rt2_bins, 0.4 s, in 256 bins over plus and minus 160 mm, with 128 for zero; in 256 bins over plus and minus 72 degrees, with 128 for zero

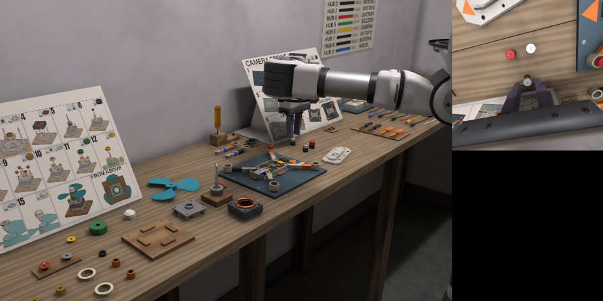R 754 -170 44, 0 0 -100, 0 100 0, 29. Base. Camera -33 947 504, 65 -67 -36, -71 -70 0

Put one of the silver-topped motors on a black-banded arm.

0 128 129 118 128 128 128 188 128 128 128
